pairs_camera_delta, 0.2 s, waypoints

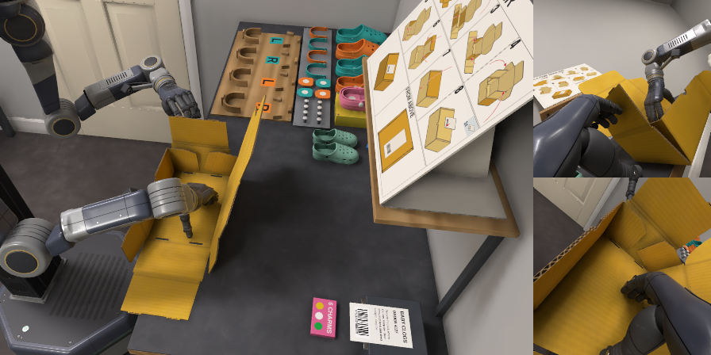R -178 97 1024, 5 68 73, 17 -73 66, 86, tips 15 -4 124, 21 97 125, 4 97 125, -12 98 122, -27 98 105. L -228 -134 1117, 38 93 4, -35 10 93, 78, tips 15 -3 124, 21 -102 125, 4 -91 125, -12 -91 122, -28 -92 108. Base. Camera 1618, 2 -68 -73

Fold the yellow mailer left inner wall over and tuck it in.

R: position x=-1 y=+10 z=+7 rotation rx=-1.5 ry=-0.6 rz=+0.9 grip=-1 thumb thumb_x=+0 thumb_y=-1 thumb_z=+0 index index_x=+0 index_y=-1 index_z=+0 middle middle_x=-1 middle_y=-4 middle_z=+1 ring ring_x=+0 ring_y=+0 ring_z=+0 little little_x=+0 little_y=+0 little_z=+0 | L: position x=+12 y=+17 z=-25 rotation rx=+1.9 ry=+5.9 rz=+7.6 grip=-29 thumb thumb_x=+1 thumb_y=-24 thumb_z=-1 index index_x=+0 index_y=+16 index_z=+2 middle middle_x=+0 middle_y=+6 middle_z=+0 ring ring_x=+0 ring_y=+2 ring_z=+0 little little_x=+0 little_y=+1 little_z=+0
